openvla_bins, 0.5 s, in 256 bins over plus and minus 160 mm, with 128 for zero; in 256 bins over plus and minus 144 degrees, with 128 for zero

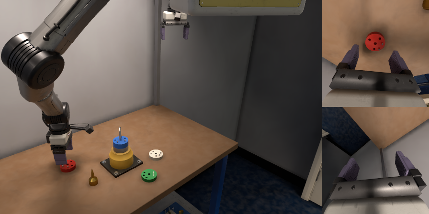R 59 -315 1138, -2 90 43, -97 8 -22, 94. L -361 176 956, -2 90 44, 8 44 -90, 78. Base. Camera 647, 2 -90 -43

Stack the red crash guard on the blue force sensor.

128 128 128 128 128 128 255 129 129 129 128 128 128 212 128 128 128
